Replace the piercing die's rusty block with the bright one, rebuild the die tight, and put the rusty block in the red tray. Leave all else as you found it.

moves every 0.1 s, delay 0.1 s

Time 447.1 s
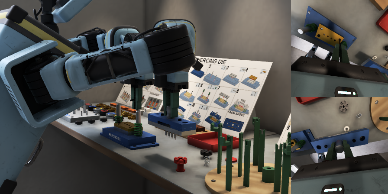C509 R514569567500600500551500414024e509517490 L488573618500600499577500436005e447520684

hold
hold
R499488500 L499494501
R498482502 L499487502500500499500
R495476508 L498480509500500498500
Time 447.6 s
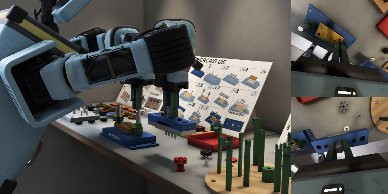C509 R514569567500600500551500414024e509517490 L488573618500600499578500438004e447519684

R490474515 L497477517499499497500
R485473525 L496477530497498495500
R480475533 L495481541497497493500
R476479541e505480540 L494485549497497491500e461500539
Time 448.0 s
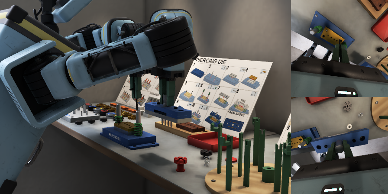C509 R511560573500600500551500414024e510512496 L488564625505600498579495439004e441516690

R474481545e503480545 L494489553496497490500e455503541
R473483546e501481548 L494490555496497490500e450508538
R473484546e498482549 L494491554495496489500e448512533
R474484546e495484549 L495491550495496488500
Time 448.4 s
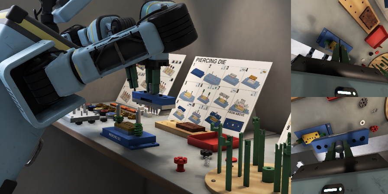C509 R500555591500600500551500414024e512505515 L486559647519598492580480444004e422517707

R473483546e491484549 L496491544494495486500
R473484545e488486548 L499493533493495484500
R474485543e486489546 L500494521491494482500
R478491537e487493539 L502494510490494481500
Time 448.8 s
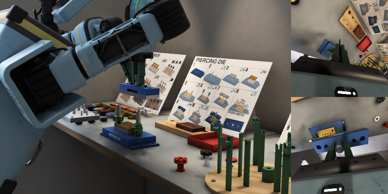C509 R489550611500600499551500414024e508499537 L484555666539591486578459452004e401524717

R483499529e490498530 L504496502489494480500
R490508519e495503520 L505496498488495480500
R495515510e499506511 L504496498488495481500
R498518503e502507505 L503495499489495482500
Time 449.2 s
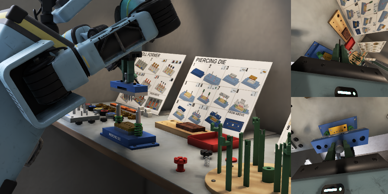C509 R481552625500600500551500414024e504499551 L486553669565573477565432467004e386531720

R499516500e503507502 L502496498490497485500
R500510499e503505499 L500496498493498489500
R500504499e501502500 L500498499496499493500
R500498499e500499499
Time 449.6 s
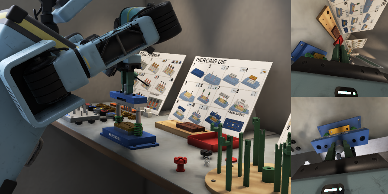C509 R480561626500600500551500414024e506502553 L487552668580553472550415481004e376535721

Re499498500 L499500499499500499500
hold
hold
hold
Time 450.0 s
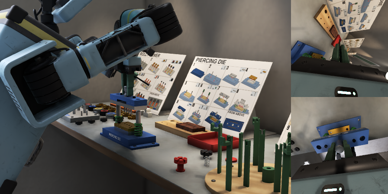C509 R480562626500600500551500414024e506503553 L487552668582550471547413483004e375536720

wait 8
L500499500
R500494499
L500499499
hold
hold
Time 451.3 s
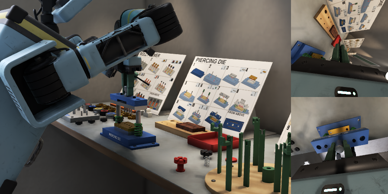C509 R481562625500600500551500414024e506503552 L487552668582550471547413483004e375536720

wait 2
R499495499
R499497499
R499498499
R499498499e500500500
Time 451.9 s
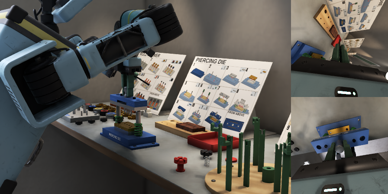C509 R481563625500600500551500414024e506503552 L487552668582550471547413483004e375536720

R499499500e500500500
R500499500e500499499
R500499499e500499499
R499499499e500500500
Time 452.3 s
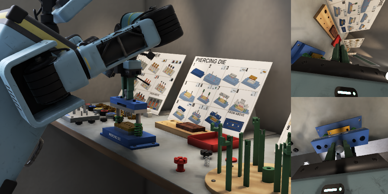C509 R481565625500600500551500414024e507504553 L487551668582550471547413483004e375536720

R499499500e500500500
R499499500e500500500
R499499500e500500500
R499499499e500500500
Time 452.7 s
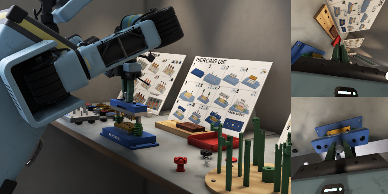C509 R481568625500600500551500414024e507505553 L487552668582550471547413483004e375536720

R499499499e500500500
R499499499e500500500
R500499500e499498500
R500498500e499498500
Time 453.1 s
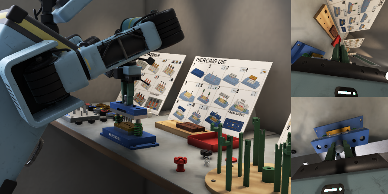C509 R481570625500600500551500414024e507507553 L487552668582550471547413483004e375536720

R499498500e500499499
R499499500
R499499500
R499499499e500500500
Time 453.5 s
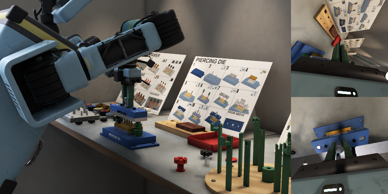C509 R481572625500600500551500414024e508507553 L487551668582550471547413483004e375536720

R499499499e500500500
R499499499e500500500
R499498500e500500500
R499498500e500500500
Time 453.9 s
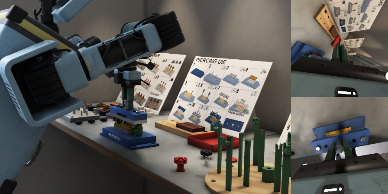C509 R481574625500600500551500414024e508508554 L487551668582550471547413483004e375536720

Re499498500
hold
hold
R500494500
hold
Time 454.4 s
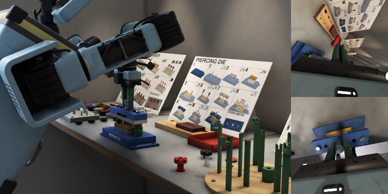C509 R481574625500600500551500414024e508508554 L487552668582550471547413483004e375536720

hold
hold
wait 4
R499494500500500500524
R499500500
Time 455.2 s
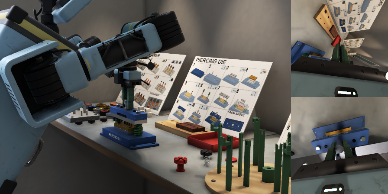C509 R481574625500600500551500414024e508508554 L487552668582550471547413483004e375536721

hold
hold
hold
R500500499
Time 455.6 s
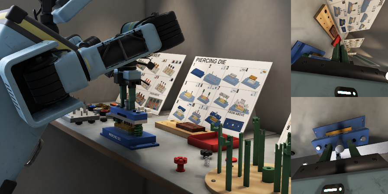C509 R481574625500600500551500414048e508508554 L487552668582550471547413483004e375536720

R500498499
R500490499
R500478499
R502468500501502501500
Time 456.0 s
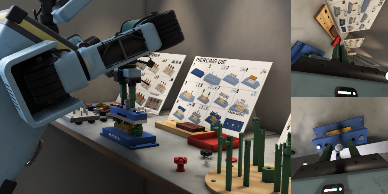C509 R480571625500600500551500414048e508508553 L487552668582550471547413483004e375536721

R508462501501505503500
R516465501501511506500e499490490 L502500496
R526471502501517510500e502495487 L506500491
R535479503501522514500 L512500480
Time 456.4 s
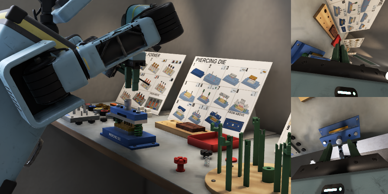C509 R485556625494600502541504409048e507503550 L487551667582550471547413483004e376536721

R542485504501526517500 L519500469
R544489504500528518500 L525500458
R545489505498529519500 L528499451e560499491
R541490505497526518500 L527499452e560497485
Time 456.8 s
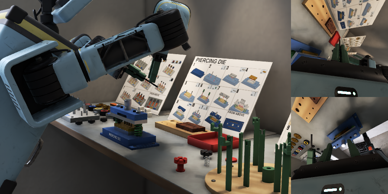C509 R503549627471595509501510400048e510507546 L496552652581550471547414483004e391536720

R536491504496522516500 L525499456
R528493503497516512500 L519500466
R518495503498511508500 L512500477
R509497502499506504500 L506499489
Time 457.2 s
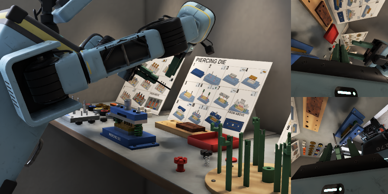C509 R517546629454587516471502404048e510512551 L506551635581550471547414483004e414536713

R503499501 L502499496
hold
hold
hold
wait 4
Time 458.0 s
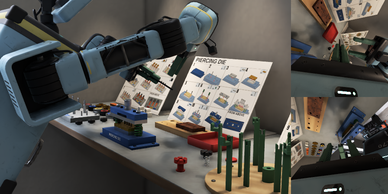C509 R519545629453587517468501405048e510513553 L507551633582550471547413483004e418536712

hold
R501500500
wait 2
R499500501499500500477
R498503502
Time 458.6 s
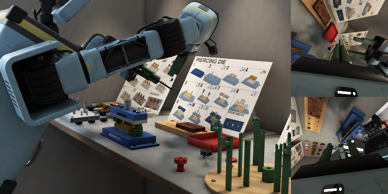C509 R519545629453587517468500405048e510513553 L507551633582550471547413483004e418536712

R497507503500500500500
R494513503501499501500
R492517504
R491518505e503506499
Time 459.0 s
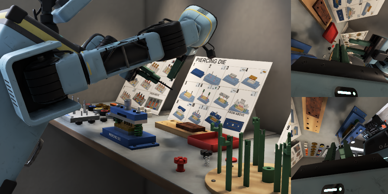C509 R517549630452586516468500405025e510514553 L507551633582550471547413483004e418536712

R491517505e502504498
R493512503
R496507502
hold
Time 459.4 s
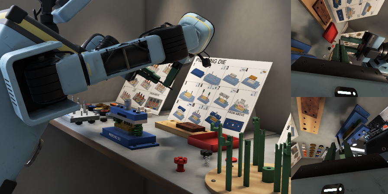C509 R514555632452586516468500405025e511517552 L507551633582550471547413483004e418536712

hold
R500500500
hold
R500500500500500500475
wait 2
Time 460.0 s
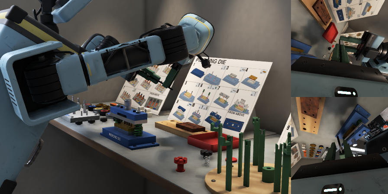C509 R514556632452586516468500405017e511517552 L507551633582550471547413483004e418536712

hold
R500500500
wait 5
L500500499500500500536
hold
hold
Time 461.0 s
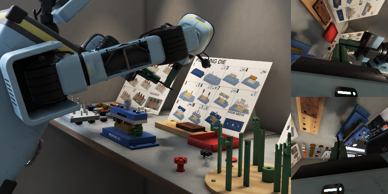C509 R514556632452586516468500405005e511517552 L507551633582550471547413483005e418536712

hold
hold
hold
R499501497501498500500 L497498502
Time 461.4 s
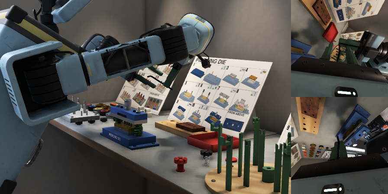C509 R514556632452586516468500405005e511517552 L507551633582550471547413483040e418536711

R498502493503494498500 L492496503
R496504486505488495500 L485492506501500501500
R494507478508480492500 L478490511501500504500
R491510469510473490500 L473490516503500508500e477482509
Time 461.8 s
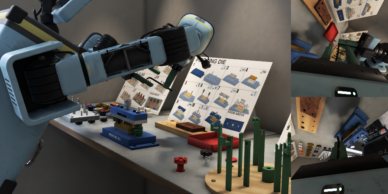C509 R513557629454587515477505403005e513517548 L504550635581551471548414483040e415535713

R489512463512467488500e508501460 L471494521505500513500e476477507
R488512459513463487500e506501457 L471497524506500518500
R489512459512462487500 L472500526507500521500
R489514459510462487500 L472502526508500522500
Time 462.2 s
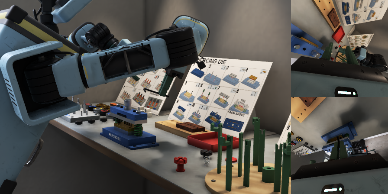C509 R508562614463592512526523406005e516518532 L492547643571566475562425478040e405527716

R488513459508461488500 L473502527508500522500
R488513459507461488500e499508465 L473502527508500522500
R488513459506461489500e497506464 L472501527508500523500
R488513458505460489500e495506465 L471500527508500523500
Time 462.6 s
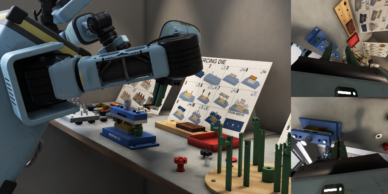C509 R503568597476597508576524440005e517522515 L480547654547587484582450471040e402522716

R488513458504459490500e494509466 L472500528508501523500
R488512459502459490500e493509466 L474500526508501521500
R489513459501460490500e491508468 L477499523507500519500
R489517462500463491500e490509470 L481500518506500515500
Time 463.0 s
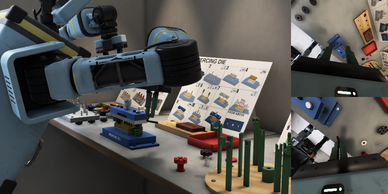C509 R498573578488599504599512496005e515525500 L468547666517598494592482466040e401517715

R491520467499467493500e490509474 L488499512504500510500
R492528475498474495500 L493501507502500506500
R495534484499483496500 L498500503501499503500
R498537492500491498500 L500500501
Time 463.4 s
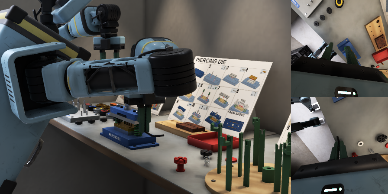C509 R494582564498600500590502543005e511530488 L462547671501600499594499466040e402516715

R499537497
R500532499
R500524500
R500515500
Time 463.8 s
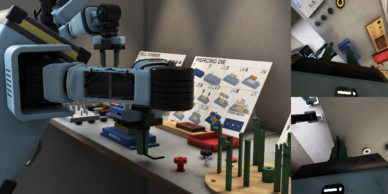C509 R494598562500600500586500551005e510538486 L462547672500600500594500467040e402516715

R500508501
hold
R500501500
hold
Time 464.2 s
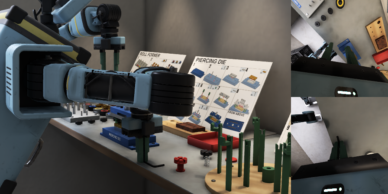C509 R494602562500600500586500550005e510540487 L462547672500600500594500467040e402516715

hold
hold
hold
L501501501
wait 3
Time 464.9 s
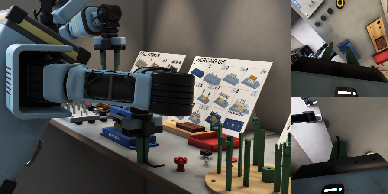C509 R494602562500600500586500550005e510541487 L462547672500600500594500467040e402516715

R500500500500500500526
hold
hold
hold
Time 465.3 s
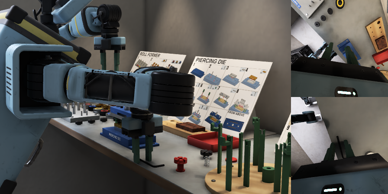C509 R494602562500600500586500550031e510540487 L462547672500600500594500467040e402516715

R500499500
R500495500e500495501
R500487500e500490500
R500477500
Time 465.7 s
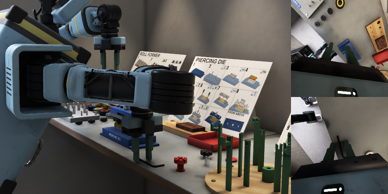C509 R494601562500600500586500550031e510540487 L462547672500600500594500467040e402516715

R501469503
R505465509
R510469519
R516477530 L500500500
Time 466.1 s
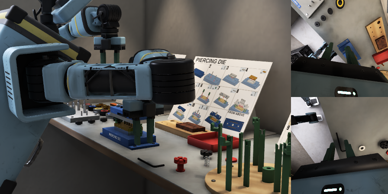C509 R495587565500600500586500550031e511534488 L462547672500600500594500467040e402516715

R521486540e514490538
R524493546e513491544
R525497549
R526498549
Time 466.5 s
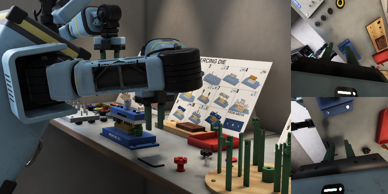C509 R504582582499600500586501550031e516529503 L462547672500600500594500467040e402517715

R527498549
R527498550
R527498550
R527498550500501499500e496496549
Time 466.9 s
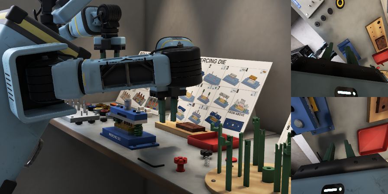C509 R515581604499600500586501550031e519529524 L462547672500600500594500467040e402516715

R527498550
R527498551
R525500547
R523500543
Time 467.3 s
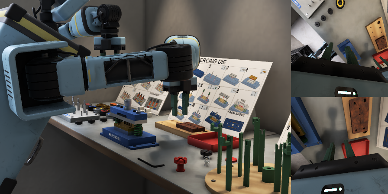C509 R526580625499600499587501550031e515528546 L462547672500600500594500467040e402516715

R521501539
R519503533
R515505526
R510506516
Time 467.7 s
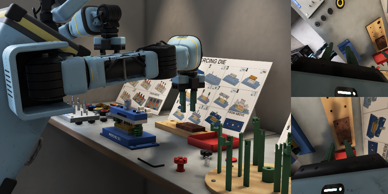C509 R534580641499600499587501550031e506530568 L462547672500600500594500467040e402516715

R505505508
R503504503
R501502501500500499500
hold
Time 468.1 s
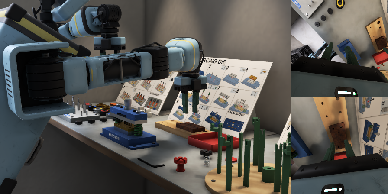C509 R536582644500600500587500550031e501531575 L462547672500600500594500467040e402516715

hold
R501500499
hold
R500500500
hold
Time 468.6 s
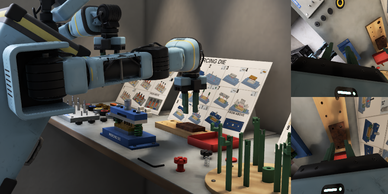C509 R536582644501600500587499550031e501531575 L462547672500600500594500467040e402516715

hold
R500500500500500500540
R500500500500500500540
R500500500500500500540
hold
